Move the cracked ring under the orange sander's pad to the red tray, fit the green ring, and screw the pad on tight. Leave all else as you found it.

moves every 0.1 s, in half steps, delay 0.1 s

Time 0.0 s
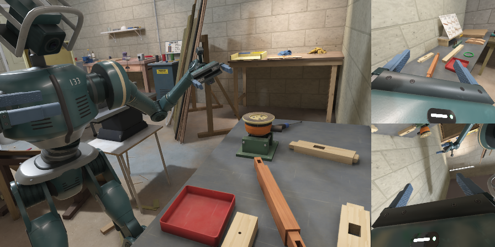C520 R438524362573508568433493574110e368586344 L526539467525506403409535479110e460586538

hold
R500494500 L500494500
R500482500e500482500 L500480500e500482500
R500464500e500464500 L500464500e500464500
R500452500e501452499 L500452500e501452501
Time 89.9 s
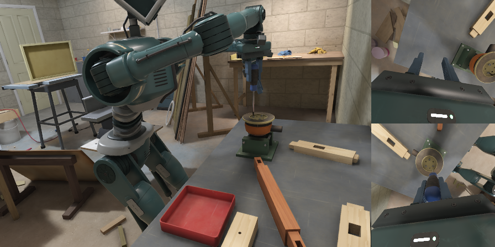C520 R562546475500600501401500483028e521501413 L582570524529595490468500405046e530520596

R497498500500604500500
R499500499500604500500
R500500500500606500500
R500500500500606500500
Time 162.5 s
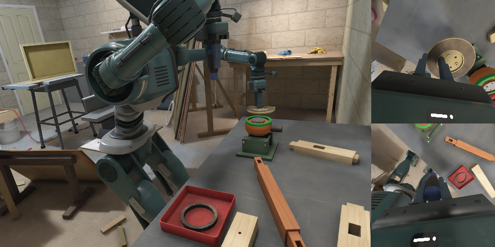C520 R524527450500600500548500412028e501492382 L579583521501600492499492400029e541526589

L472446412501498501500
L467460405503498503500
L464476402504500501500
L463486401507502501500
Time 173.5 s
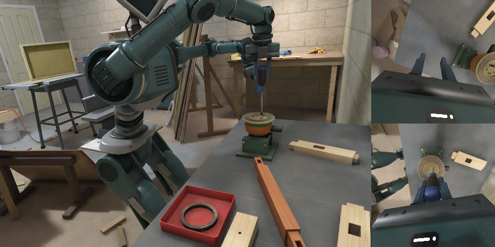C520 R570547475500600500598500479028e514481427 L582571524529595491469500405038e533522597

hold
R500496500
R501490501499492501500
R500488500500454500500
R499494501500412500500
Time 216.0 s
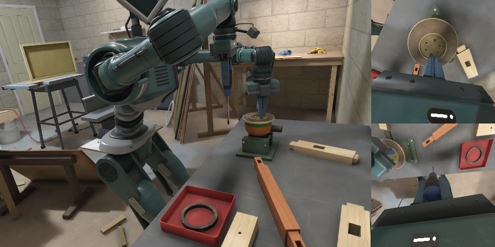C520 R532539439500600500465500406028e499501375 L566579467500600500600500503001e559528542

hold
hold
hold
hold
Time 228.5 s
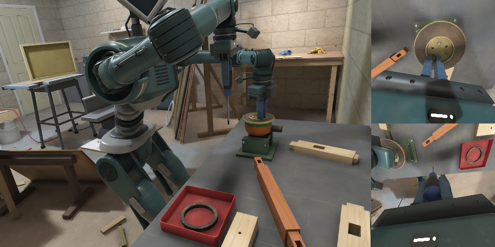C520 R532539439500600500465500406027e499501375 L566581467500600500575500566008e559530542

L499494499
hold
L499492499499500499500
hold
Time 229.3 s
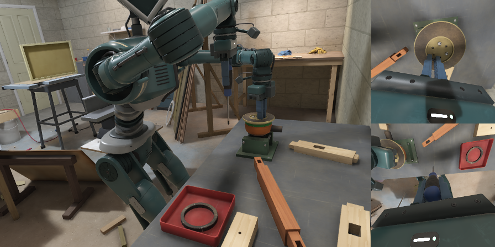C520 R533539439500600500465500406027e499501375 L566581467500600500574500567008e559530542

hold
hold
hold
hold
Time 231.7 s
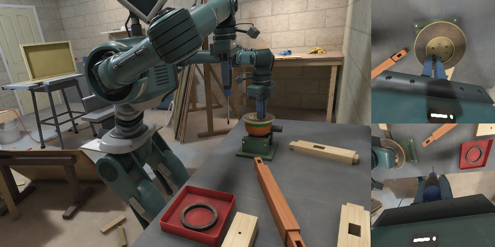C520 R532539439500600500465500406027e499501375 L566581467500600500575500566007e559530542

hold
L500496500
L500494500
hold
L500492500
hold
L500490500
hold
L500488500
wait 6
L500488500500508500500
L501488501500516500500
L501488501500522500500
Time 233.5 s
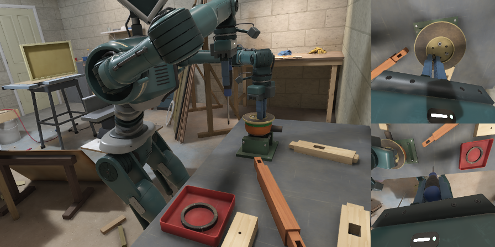C520 R533539439500600500465500406027e499501375 L566581467500600500576500564007e559530542

L501488501500524500500
L501488501501528499500
L500490500500530497500
L500490500500532497500
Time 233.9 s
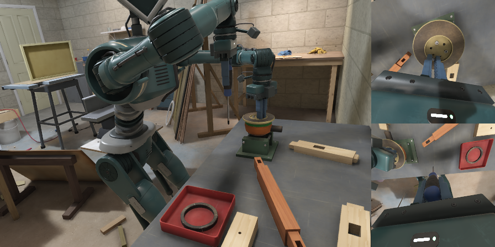C520 R532539439500600500465500406027e499501375 L566580467500600500588500547008e559530542

L499492501500534500500
L500492503501534501500
L500498503501532501500
L499504501501530501500
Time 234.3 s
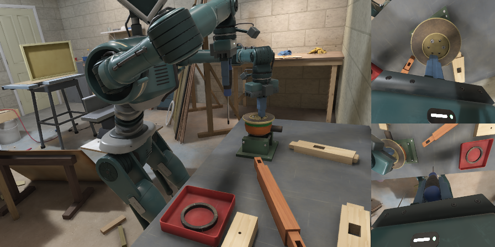C520 R532539439500600500465500406027e499501375 L566579467500600500597500525000e559529542

hold
L497502500500506500500
hold
hold
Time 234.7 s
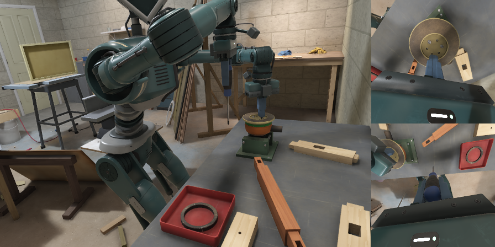C520 R532539439500600500465500406027e499501375 L566579467500600500599500514000e559529542

L500500500
hold
hold
R500500500
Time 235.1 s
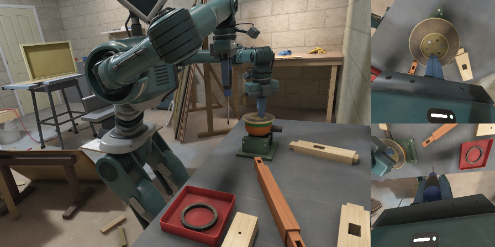C520 R532539439500600500465500406027e499501375 L566579467500600500599500514000e559529542

hold
hold
hold
hold
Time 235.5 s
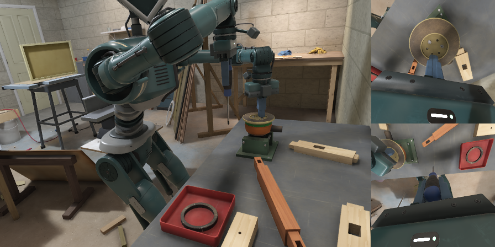C520 R532540439500600500465500406027e499501375 L566579467500600500599500515000e559529542

hold
hold
hold
hold
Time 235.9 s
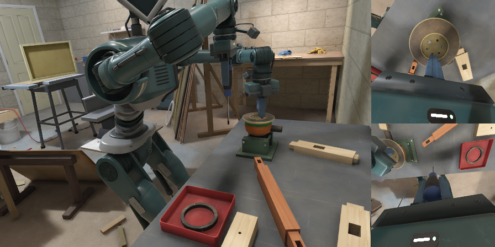C520 R532540439500600500465500406027e499501375 L566579467500600500599500515000e559529542

hold
hold
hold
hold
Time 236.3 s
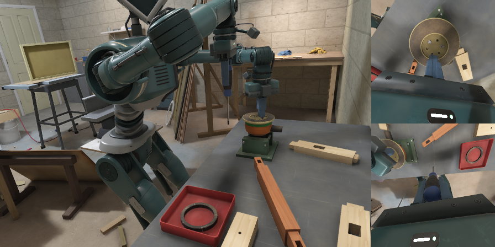C520 R532540439500600500465500406027e499501375 L566579467500600500599500515000e559529542

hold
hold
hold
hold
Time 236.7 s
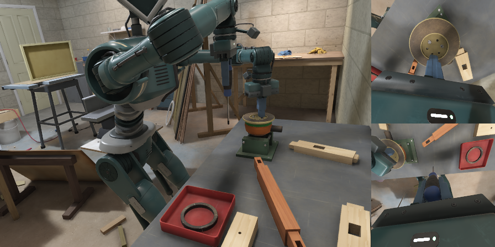C520 R532540439500600500465500406027e499501375 L566579467500600500599500515000e559529542

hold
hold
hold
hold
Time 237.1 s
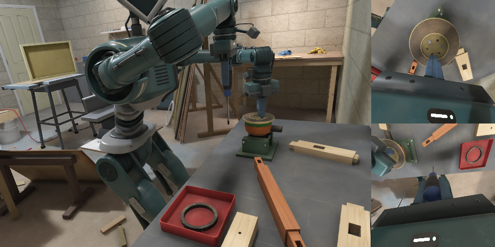C520 R532540439500600500465500406027e499501375 L566579467500600500599500515000e559529542

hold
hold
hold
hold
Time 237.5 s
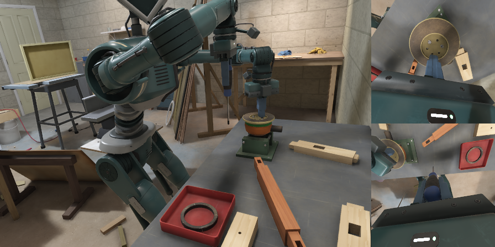C520 R532540439500600500465500406027e499501375 L566579467500600500599500515000e559529542

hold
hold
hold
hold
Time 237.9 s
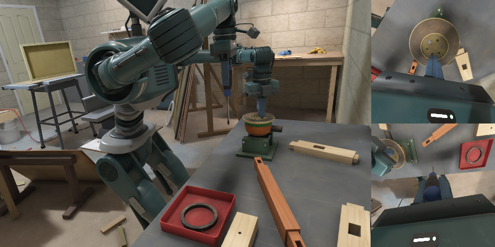C520 R532540439500600500465500406027e499501375 L566579467500600500599500515000e559529542

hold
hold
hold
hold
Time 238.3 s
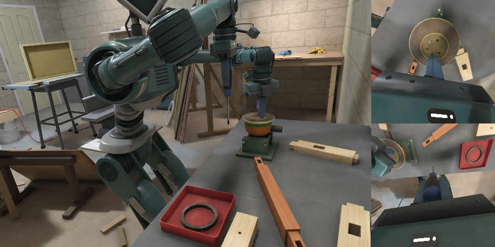C520 R532540439500600500465500406027e499501375 L566579467500600500599500515000e559529542

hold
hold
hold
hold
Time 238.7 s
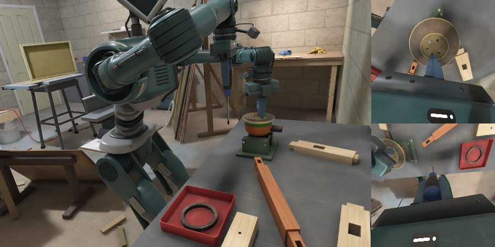C520 R532540439500600500465500406027e499501375 L566579467500600500599500515000e559529542

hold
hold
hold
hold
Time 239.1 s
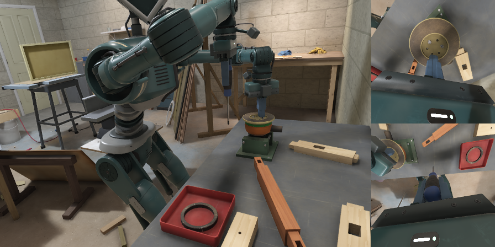C520 R532540439500600500465500406027e499501375 L566579467500600500599500515000e559529542

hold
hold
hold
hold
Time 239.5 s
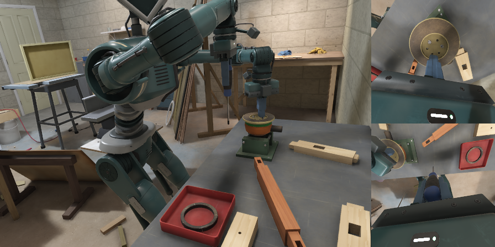C520 R532540439500600500465500406027e499501375 L566579467500600500599500515000e559529542

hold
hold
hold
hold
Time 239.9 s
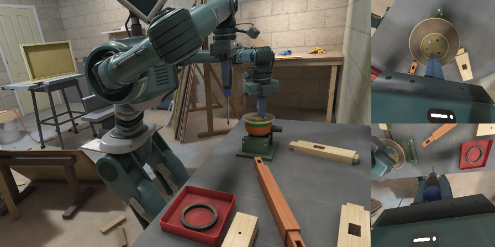C520 R532540439500600500465500406027e499501375 L566579467500600500599500515000e559529542

L501500499500502500514
L504500499500504500500
L504500499500504500500
L504498499500504500500
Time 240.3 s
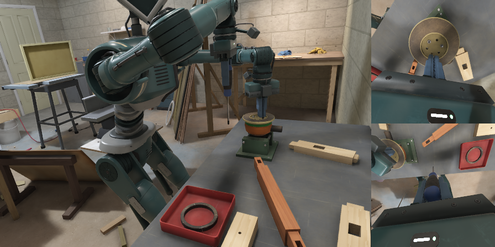C520 R532540439500600500465500406027e499501375 L566579467500600500599500513006e559529542

L503498497500504500500
L503500497500504500500
hold
hold
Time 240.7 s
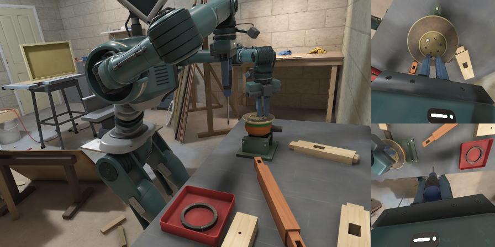C520 R532540439500600500465500406027e499501375 L567579466500600500599500510014e559529541

hold
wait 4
L500504503
L500508503
L500510503
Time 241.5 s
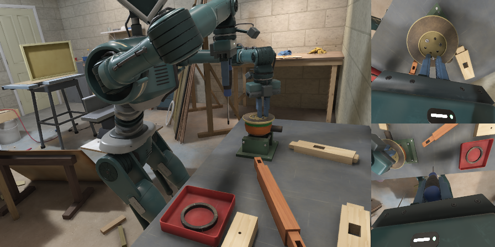C520 R532540439500600500465500406027e499501375 L567579467500600500599500510014e559529541

L500510500
L500506500
hold
L500500500500500500486
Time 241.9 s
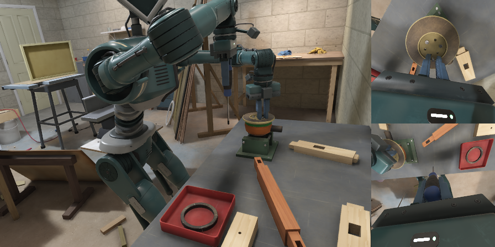C520 R532540439500600500465500406027e499501375 L567581467500600500599500510014e559530542

hold
hold
hold
hold
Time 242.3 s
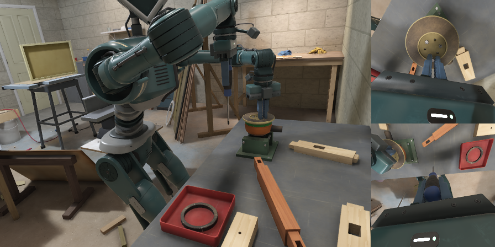C520 R532540439500600500465500406027e499501375 L567581467500600500599500510007e559530542

hold
L500498500
L500496500
hold
L500494500
L500492500
hold
L500490500
L500488500
hold
L500486500
hold
hold
hold
hold
hold
L500484500
hold
L500482500
hold
hold
hold
hold
hold
hold
L500480500
hold
hold
L500478500
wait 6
L500476500
hold
L500474500
hold
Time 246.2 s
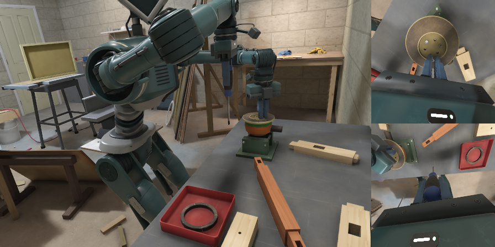C520 R533540439499600500465500406027e499501375 L567581467499600500599501510007e559530542

hold
hold
hold
hold
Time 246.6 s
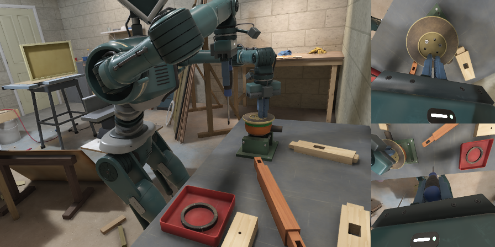C520 R532539439500600500465500406027e499501375 L568577467501600499599499510000e559528542

hold
hold
hold
hold
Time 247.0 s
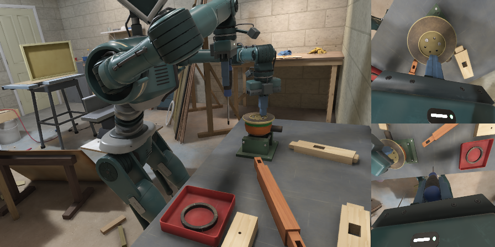C520 R532540439500600500465500406027e499501375 L567578467500600500599500510000e559528542

R500500500 L500500500
hold
hold
hold
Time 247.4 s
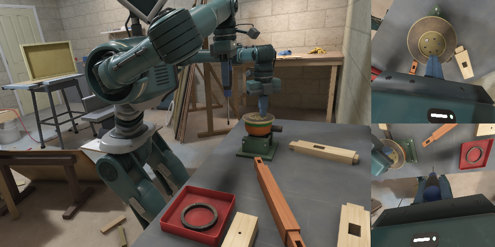C520 R532540439500600500465500406027e499501375 L567578467500600500599500510000e559529542

hold
hold
hold
hold
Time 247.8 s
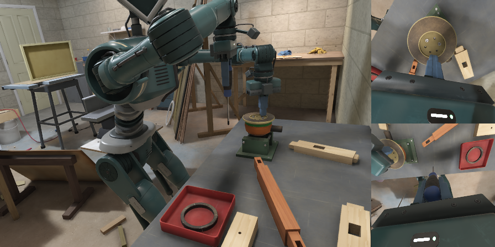C520 R532540439500600500465500406027e499501375 L567578467500600500599500510000e559529542

hold
hold
hold
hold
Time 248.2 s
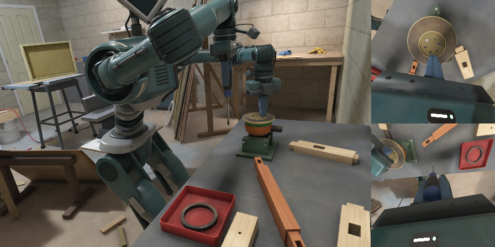C520 R532540439500600500465500406027e499501375 L567578467500600500599500510000e559529542

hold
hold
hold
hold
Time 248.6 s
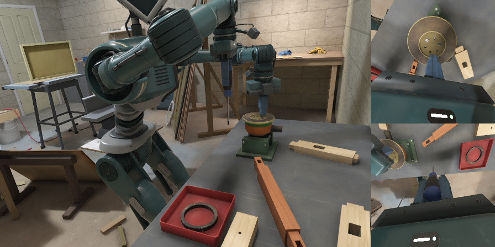C520 R532540439500600500465500406027e499501375 L567578467500600500599500510000e559529542

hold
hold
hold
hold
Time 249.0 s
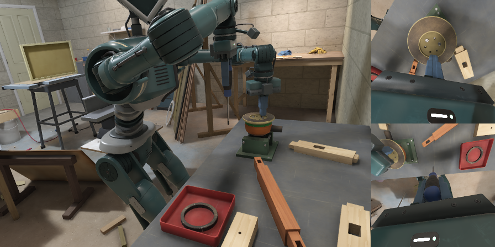C520 R532540439500600500465500406027e499501375 L567578467500600500599500510000e559529542

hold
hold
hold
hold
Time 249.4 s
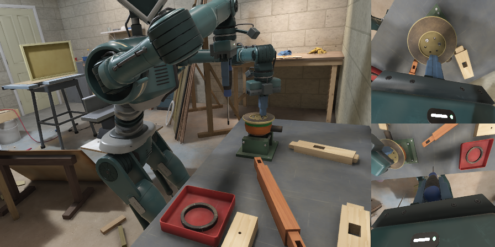C520 R532540439500600500465500406027e499501375 L567578467500600500599500510000e559529542

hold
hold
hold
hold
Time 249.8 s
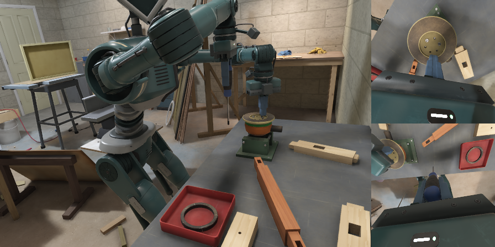C520 R532540439500600500465500406027e499501375 L567578467500600500599500510000e559529542

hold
L497504500500500500514
L494506500
hold
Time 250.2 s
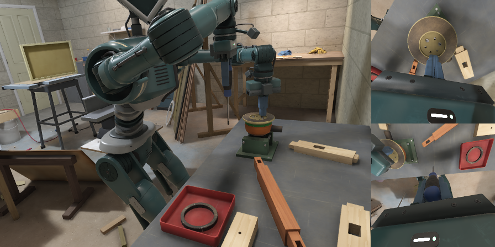C520 R532540439500600500465500406027e499501375 L567578467500600500599500510004e559529542

L499502499
hold
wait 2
L500504503
L500508503
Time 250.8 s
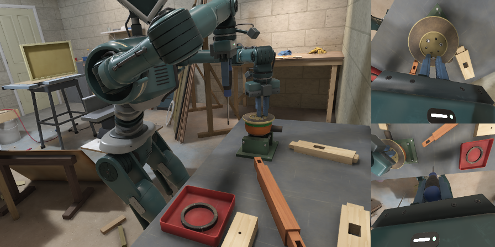C520 R532540439500600500465500406027e499501375 L567579467500600500599500510014e559529541

L501508501
L500508500
L500508500
L500506500
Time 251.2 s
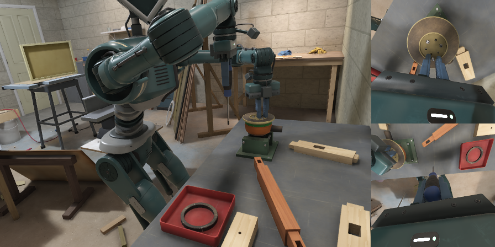C520 R532540439500600500465500406027e499501375 L566581467500600500599500510014e559530542

hold
L500502500
L500502500500500500486
L500500500
